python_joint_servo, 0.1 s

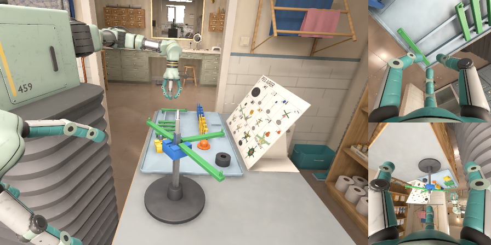R joints 80 80 -67 136 -94 78 80, 349 -232 268, 18 55 -82, -70 65 29, 142, tips 0 -82 147, 71 41 146, -71 41 146. L joints 97 105 -105 95 -115 99 -120, 248 622 121, 2 -13 -99, 18 -97 13, 33, tips 0 24 147, 21 -12 147, -21 -12 147. Torso joints 427. Base. Camera 552 -399 471, -19 88 -43, 97 24 5
right.servo_j([1.392, 1.404, -1.165, 2.376, -1.635, 1.366, 1.400])
right.gripper.move(0.142)
right.move_thumb(0.000, -0.082, 0.147)
right.move_index(0.071, 0.041, 0.146)
right.move_middle(-0.071, 0.041, 0.146)
left.servo_j([1.691, 1.831, -1.831, 1.660, -2.010, 1.724, -2.096])
left.gripper.move(0.033)
left.move_thumb(0.000, 0.024, 0.147)
left.move_index(0.021, -0.012, 0.147)
left.move_middle(-0.021, -0.012, 0.147)
torso.move(0.427)
base.move(0.000, 0.000, 0.000)

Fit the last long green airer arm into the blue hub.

right.servo_j([1.391, 1.404, -1.165, 2.374, -1.634, 1.367, 1.399])
right.move_thumb(0.000, -0.083, 0.147)
left.servo_j([1.690, 1.811, -1.966, 1.523, -1.913, 1.544, -2.098])
left.move_thumb(0.000, 0.025, 0.147)
left.move_index(0.022, -0.012, 0.146)
